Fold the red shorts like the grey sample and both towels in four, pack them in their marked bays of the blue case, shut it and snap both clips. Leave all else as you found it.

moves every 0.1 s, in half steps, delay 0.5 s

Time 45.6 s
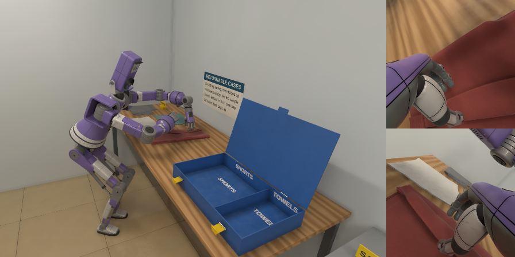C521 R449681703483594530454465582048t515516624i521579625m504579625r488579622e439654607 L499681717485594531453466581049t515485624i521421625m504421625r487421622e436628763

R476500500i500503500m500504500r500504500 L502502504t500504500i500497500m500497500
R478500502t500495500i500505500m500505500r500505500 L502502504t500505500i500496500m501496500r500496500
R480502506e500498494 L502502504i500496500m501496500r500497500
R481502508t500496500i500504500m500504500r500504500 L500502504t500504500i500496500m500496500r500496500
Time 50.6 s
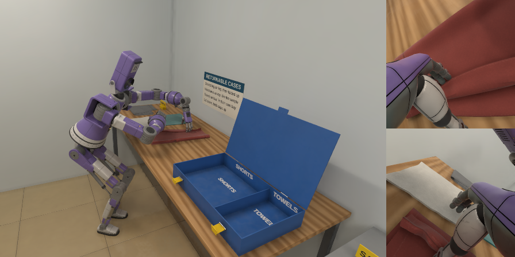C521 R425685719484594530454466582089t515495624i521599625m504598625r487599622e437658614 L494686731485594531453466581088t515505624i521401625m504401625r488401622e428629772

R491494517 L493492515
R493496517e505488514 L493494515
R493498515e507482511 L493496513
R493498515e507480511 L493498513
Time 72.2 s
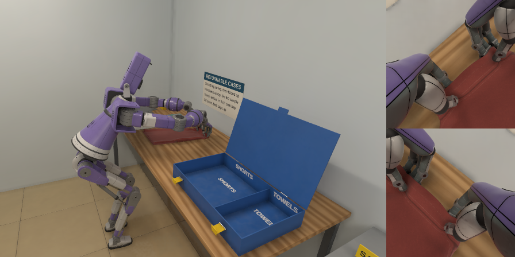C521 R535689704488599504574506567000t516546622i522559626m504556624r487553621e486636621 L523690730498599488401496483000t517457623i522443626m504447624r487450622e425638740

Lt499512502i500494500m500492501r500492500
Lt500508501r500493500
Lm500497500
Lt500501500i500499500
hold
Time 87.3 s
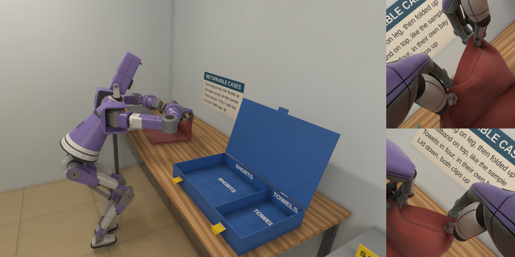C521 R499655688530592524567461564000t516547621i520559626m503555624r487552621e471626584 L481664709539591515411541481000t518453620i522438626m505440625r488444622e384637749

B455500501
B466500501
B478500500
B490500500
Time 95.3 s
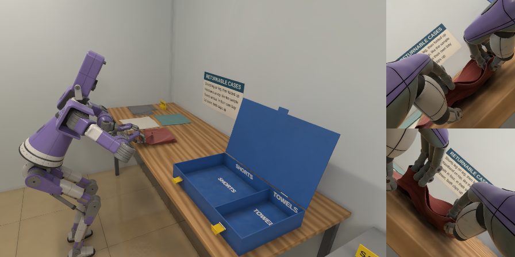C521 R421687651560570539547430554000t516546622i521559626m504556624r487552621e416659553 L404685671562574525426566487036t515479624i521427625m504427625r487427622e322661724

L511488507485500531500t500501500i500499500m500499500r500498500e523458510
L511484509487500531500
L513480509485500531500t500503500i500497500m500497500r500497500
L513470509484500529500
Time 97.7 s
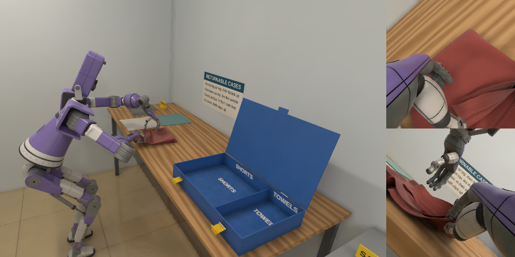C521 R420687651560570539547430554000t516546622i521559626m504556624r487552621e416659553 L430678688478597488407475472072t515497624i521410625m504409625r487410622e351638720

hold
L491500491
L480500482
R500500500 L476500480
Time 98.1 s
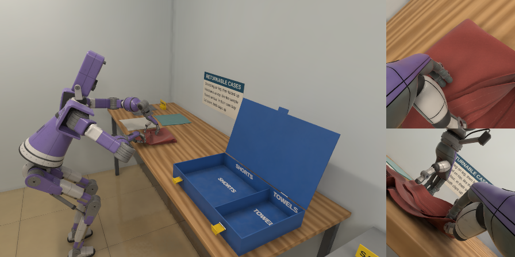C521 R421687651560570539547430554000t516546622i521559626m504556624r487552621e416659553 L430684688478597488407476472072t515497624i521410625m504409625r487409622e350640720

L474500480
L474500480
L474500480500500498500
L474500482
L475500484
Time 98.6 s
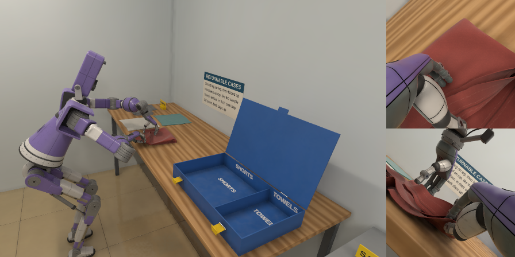C521 R421687651560570539547430554000t516546622i521559626m504556624r487552621e416659553 L427684685478597488407476472072t515497624i521410625m504409625r487409622e349640720

R500502500 L473498484
L470496482
R498502498 L468494483
L471492484e491492507
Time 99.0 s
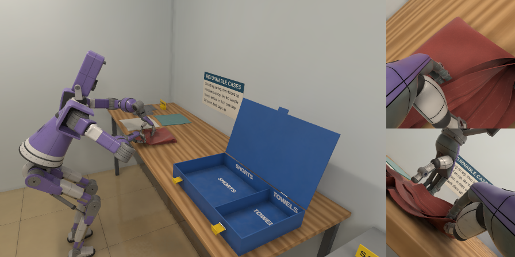C521 R421687651560570539547430554000t516546622i521559626m504556624r487552621e416659553 L422684681479597488407477472072t515497624i521410625m504409625r487409622e346641722

L473494484e493492507
R498502500 L477494486
L481498490
R498500498 L485498491
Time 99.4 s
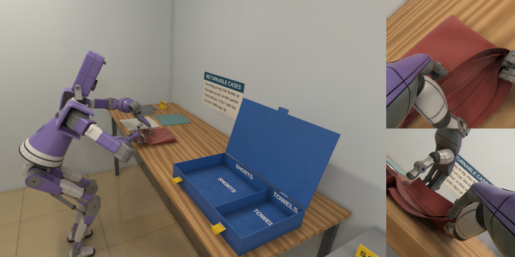C521 R421688651560570539547430554000t516546622i521559626m504556624r487552621e416659553 L416684678480597488407477472072t515497624i521410625m504409625r487409622e344642723

Rt500504499i499491498m500499500r500501500 L485502493
R498502498t499496501i500495499m500500501r500504500 L487500493
Rt499491502i500498499m500501501r500506500 L490500495
R496502498t499490502i500499499m500502501 L492500495
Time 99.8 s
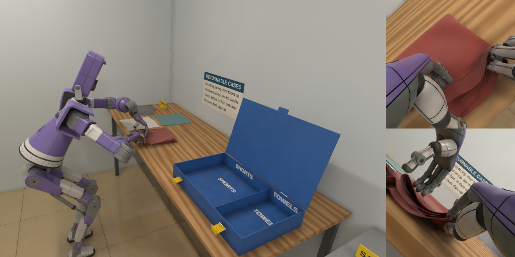C521 R420688651560570539547430554000t516546622i521559626m504556624r487552621e416659552 L410682675480597488407477472072t515497624i521410625m504409625r487409622e342641724

Rt499492501i500501499m500502500r500504500 L492502495
R496500498i500502500m500502500 L490500495
R496500498t500498500i500502500r500502500 L490500497
R496502498i500502500m500502500r500502500 L492500497
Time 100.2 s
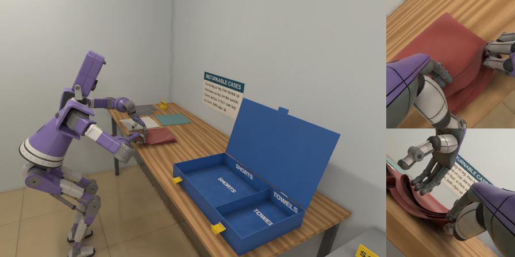C521 R420688651560570539547430554000t516544623i521558626m504556625r487554621e415660552 L407682673479597488407477472072t515497624i521410625m504409625r487409622e341641725

R496502498i500502500 L492502495
R496500496t500499500i500502500m500502500r500502500 L490500495
R496500496 L488500495
R496500496t500498500i500502500m500502500r500502500 L485500493
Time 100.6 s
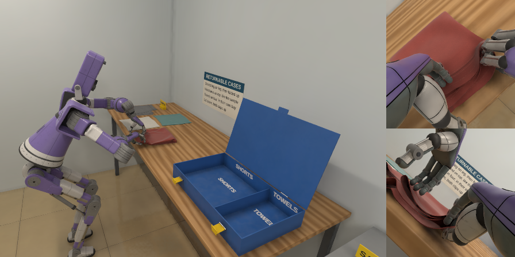C521 R419688650560570539547430554009t515534625i521558625m504558625r487558621e415660552 L405682672479597488407477472072t515497624i521410625m504409625r487409622e340642725

R492498497 L483500491
R490494495t500498500i500502500m500502500r500502500 L481498490
R487492493 L479496490
R487494493e502496502 L479494490
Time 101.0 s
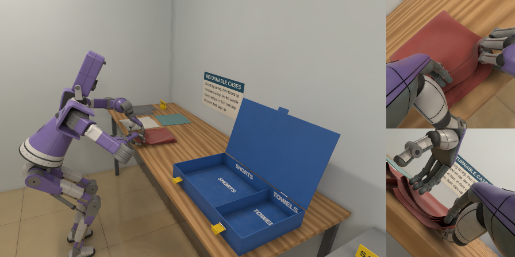C521 R418689650560570539547430554011t515534625i521560625m504560625r487560621e415660552 L403683671479597488407477472072t515497624i521410625m504409625r487409622e340642725

R492496497 L487496493
hold
hold
L500500500
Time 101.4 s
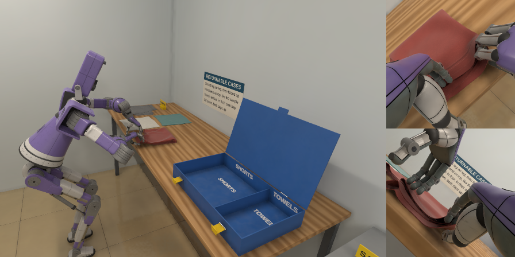C521 R416688649560570539547430554015t515532625i521562625m504563626r487562621e415661552 L399682669479597488407477472072t515497624i521410625m504409625r487409622e339642726

hold
hold
R504488502495500512500t501497500i500503500m500502500r500503500 L500486506502500498500t500499500m500501500
R508476503488500525500 L499472510503500494500t500498500i500501500m500502500r500501500
R512470503485500531500t500495500i500505500m500505500r500505500 L501466514503500492500
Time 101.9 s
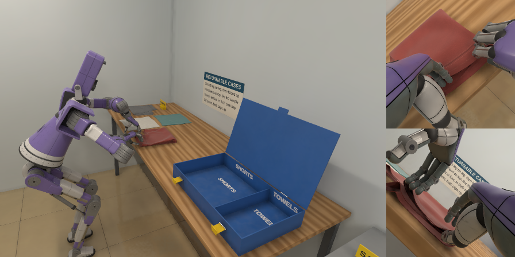C521 R415687648560570539547430554016t514531625i521562625m504563626r487563621e415660552 L397682668479597488407477472072t515497624i521410625m504409625r487409622e338642726

R514470505485500531500t500498500i500502500m500502500r500502500 L507470515503500492500t500498500i500502500m500502500r500502500
R518470504484502529500t500495500i500505500m500505500r500505500e523450506 L513476515503498494500
R521472506484502529500t500498500i500502500m500502500r500502500e521448510 L515482517505498494500t500498500i500503500m500502500r500502500
R531474505484506527500t500493500i500507500m500507500r500506500 L524484520505498492500t500495500i500504500r500502500
R538476503484510525500t500498500i500501500m500502500r500501500 L532488525505498492500t500497500i500503500m500502500e498486504
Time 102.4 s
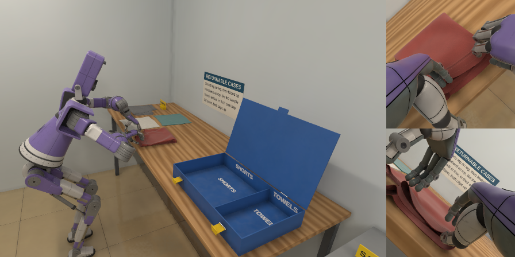C521 R416684648551579535554439558021t515529625i521565625m504565626r487566621e416658552 L397678670482598490406480471070t515496624i521410625m504410625r487410622e338641727

R554476501484512525500t500493500i500506500m500506500r500506500 L545488532505498492500t500496500i500503500r500502500
R564476501486512525500t500498500i500501500m500501500r501502500 L555490538505498492500t500499500i500501500m500503500r500502500
R578476497486512525500t500493500i500507500m500507500r501507500 L568492543505498492500r500503500
R586478495486512523500t500499500i500502500m500501500r500501500 L574492548505498492500t500499500i500501500
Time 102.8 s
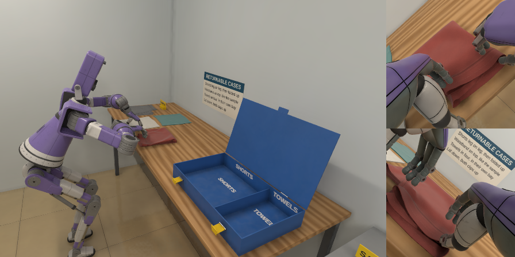C521 R419679649533591525566459563029t515525625i521569625m504569626r487570621e421647553 L400673673487599493406486470066t515494624i521413625m504412625r487411622e337638727

R594480496484512523500t500494500i500507500m500506500r500506500e509464515 L583494551505500492500t500497500i500503500r500502500
R594482496486510523500t500493500i500506500m500506500r500506500e508468521 L583496551503498490500t500492500i500505500m500501500
R558488497491506515500e505480516 L553500532t500499500i500501500
R520494498 L519500510502500496500t500502500m500501500
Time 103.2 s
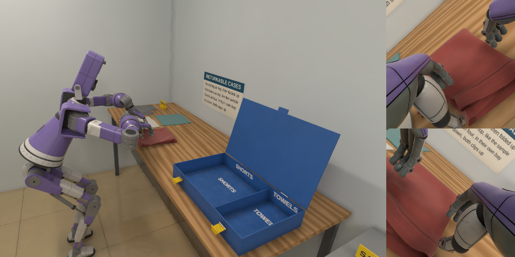C521 R431674649517598512577479560039t515520625i521574625m504574626r487575621e423639555 L411671681493600496406492468060t515490624i521416625m504414625r487414622e338636727

Li500498500m500501500
Rr500501500
R500502500
B501502500
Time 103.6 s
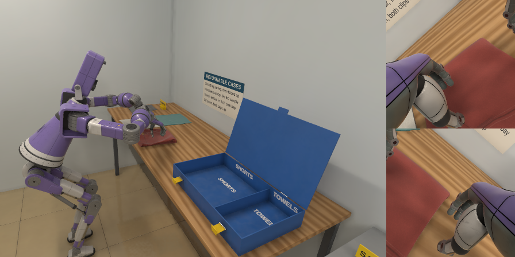C521 R449670648500600501584500555053t515513625i521581625m504581626r488581621e425632558 L428670691499600499406498467053t515486624i521419625m504416625r487416622e342636725

B500505500
B500508501
B499512502
B499516502
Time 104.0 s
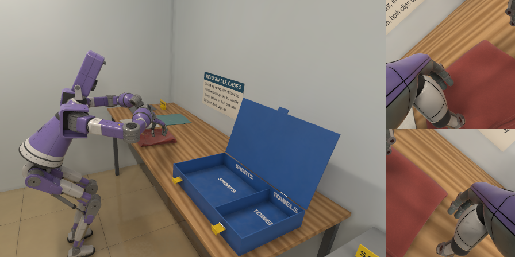C521 R450670648500600500584500555057t515510625i521582625m504583626r488583621e425631559 L428670691500600499406500467057t515489624i521418625m504417625r487416622e343636725

B499519502
B499522502
B499524502
B499527502
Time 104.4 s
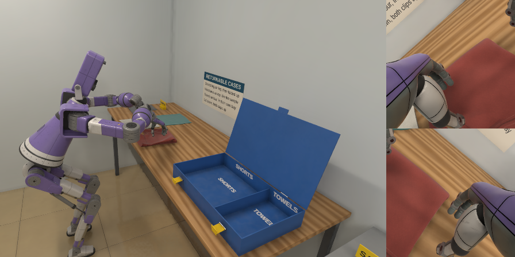C521 R449670650500600500584500555057t515510625i521582625m504583626r488583621e424631560 L427670694500600499406500467057t515489624i521418625m504417625r487416622e342636727

B499530503
B499532504
B498534504
B498536504
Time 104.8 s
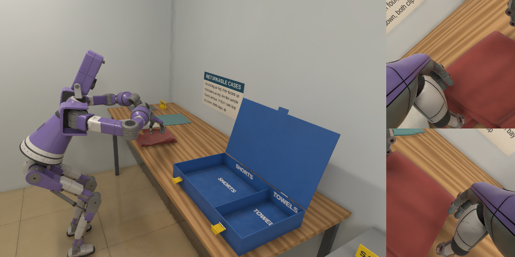C521 R444670658500600500583500555057t515510625i521582625m504583626r488583621e421631568 L423670702500600499406500466057t515489624i521418625m504417625r487416622e338636733

B498538503
B499539504
B498540504
B498540504
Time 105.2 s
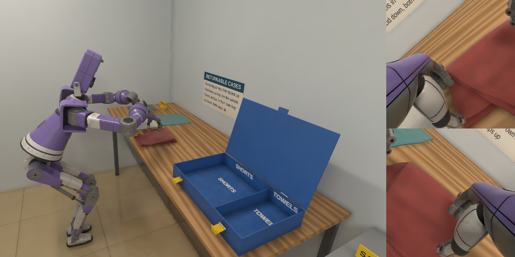C521 R438670671500600500583500556057t515510625i521582625m504583626r488583621e415631580 L416670714500600499406500466057t515489624i521418625m504417625r487416622e331636745

B498540504
B498539504
B498539504
B499539504
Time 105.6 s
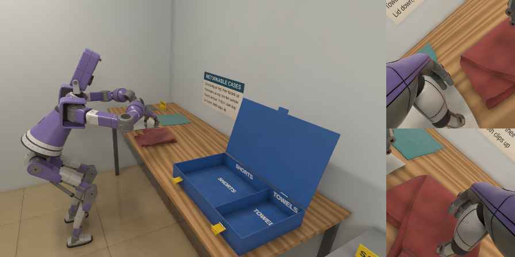C521 R429670686500600500582500557057t515510625i521582625m504583626r488583621e408631595 L406670730500600499407500464057t515489624i521418625m504417625r487416622e321636759

B499538504
B498536504
B498534503
B498533503
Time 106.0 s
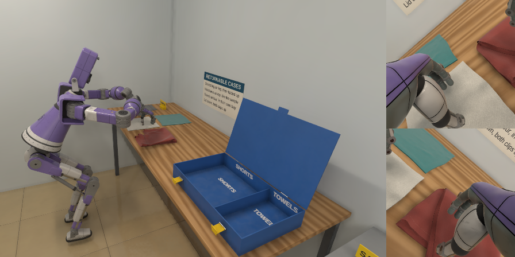C521 R420670702500600500582500558057t515510625i521582625m504583626r488583621e400631611 L397670745500600499407500463057t515489624i521418625m504417625r487416622e311636774

B499531503
B499528503
B499525503
B499522502
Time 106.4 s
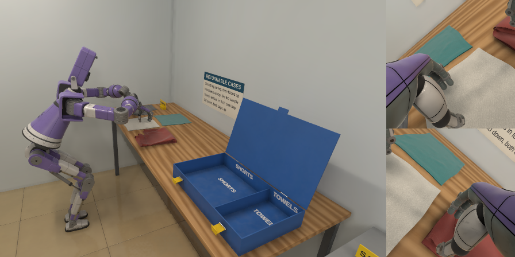C521 R411670718500600500581500559057t515510625i521582625m504583626r488583621e392631626 L387670761500600499407500462057t515489624i521418625m504417625r487416622e301636788

B499520502
B499517502
B499513501
B500509501
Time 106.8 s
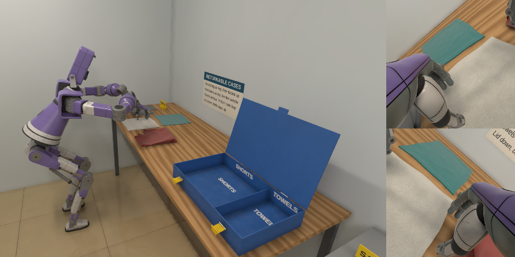C521 R404670730500600500580500560057t515510625i521582625m504583626r488583621e385631638 L380670772500600499408500462057t515489624i521418625m504417625r487416622e293636799

B500505501
hold
hold
hold
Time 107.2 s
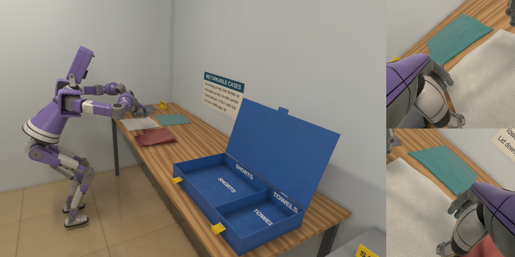C521 R399670738500600500580500560057t515510625i521582625m504583626r488583621e381631646 L375670780500600499408500461057t515489624i521418625m504417625r487416622e288636807

R516524501500504500500 L518522499500496500500
R530546503500510500500 L536546497500492500500
R530562503500512500500 L538562495502490500500
R522560504500512500500 L528560496502490500500
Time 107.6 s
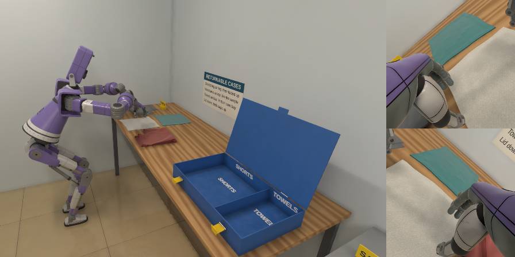C521 R398670739500600500580500560057t515510625i521582625m504583626r488583621e380631649 L374670782500600499408500461057t515489624i521418625m504417625r487416622e286636809

R510562501500508500500 L512562497500492500500
R504560500500504498500 L504560500
R500540500 L500540500
R500512500e500500498
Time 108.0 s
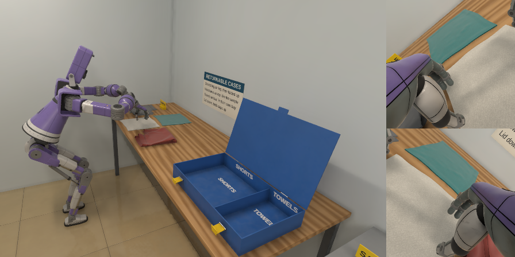C521 R402676739500600500583500557057t515510625i521582625m504583626r488583621e379634649 L378676781500600499410499457057t515489624i521418625m504417625r487416622e289639807

L500500500
hold
hold
hold
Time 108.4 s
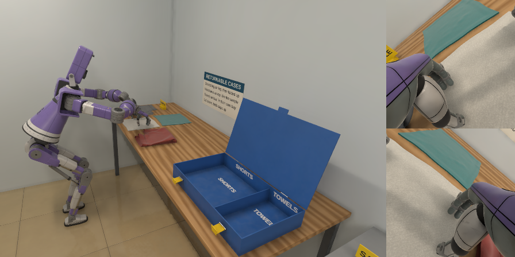C521 R404689740500600499585500552057t515510625i521582625m504583626r488584621e378640651 L381689781499600500411499454057t515489624i521418625m504417625r487416622e292645804

hold
R498500500
hold
hold
hold
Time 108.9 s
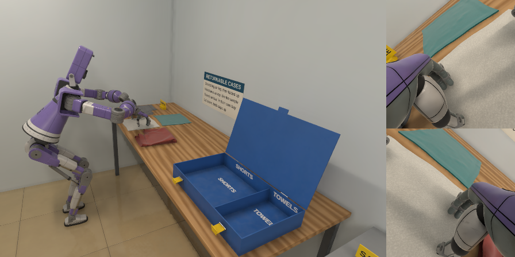C521 R404689740500600500585500552057t515510625i521582625m504583626r488584621e378640651 L381689780500600500411500454057t515489624i521418625m504417625r487416622e292646804

R500502500
R500504500 L500504500
R500506500 L500506500
R500506500 L500508500
R500508500 L500508500
R500508500 L500508500
R500506500 L500506500
R500506500 L500506500
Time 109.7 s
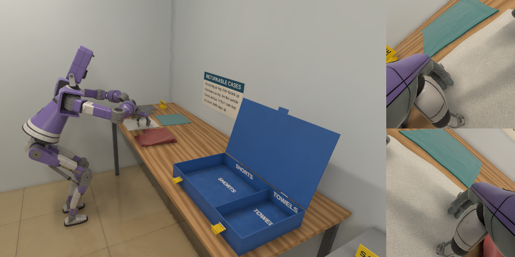C521 R404690740500600500585500552057t515510625i521582625m504583626r488584621e378640651 L381690781500600500411500454057t515489624i521418625m504417625r487416622e291646804

L500508500
R500506500t501501500 L500508500
Rm501500500 L500508500
Li500499501
